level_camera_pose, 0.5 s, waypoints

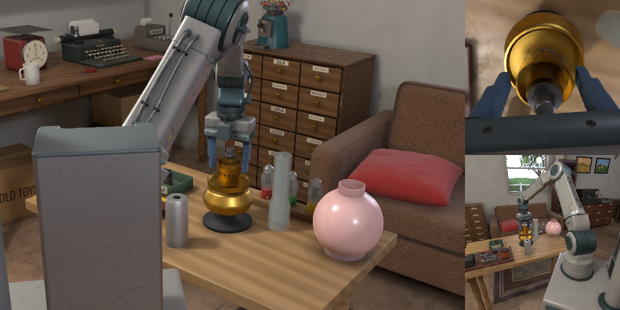R 7 527 1320, 0 100 0, 94 1 -34, 73. Base. Camera 1460, 1 36 93, 100 -3 0
R502632580500600500594501466073 B500500500

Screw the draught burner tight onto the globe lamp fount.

R502632580499600501594501465048
